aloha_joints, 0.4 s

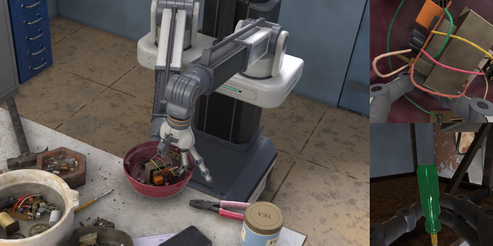R joints -25 67 154 154 -26 113, 727 200 666, 81 59 1, -59 81 -1, 14, tips 0 -16 145, 12 15 145, -12 14 146. L joints 4 104 274 2 -103 82, 728 210 805, 2 -4 -100, -8 -100 4, 41, tips 0 2 142, 12 -10 145, -12 -102 130. Torso joints 376. Camera 1684 701 1753, -72 -35 -60, -48 88 6
[0.074, 1.811, 0.274, 0.043, -1.795, 1.423, 0.33, 0.000, 0.002, 0.142, 0.012, -0.010, 0.145, -0.012, -0.102, 0.130, -0.441, 1.175, 0.154, 2.694, -0.448, 1.973, 0.11, 0.000, -0.016, 0.145, 0.012, 0.015, 0.145, -0.012, 0.014, 0.146, 0.376]

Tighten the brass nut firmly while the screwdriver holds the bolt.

[0.075, 1.805, 0.273, 0.042, -1.793, 1.423, 0.38, 0.000, 0.012, 0.142, 0.012, -0.005, 0.146, -0.012, -0.101, 0.129, -0.442, 1.178, 0.153, 2.695, -0.448, 1.972, 0.00, 0.000, 0.005, 0.134, 0.012, -0.003, 0.138, -0.012, -0.001, 0.139, 0.376]
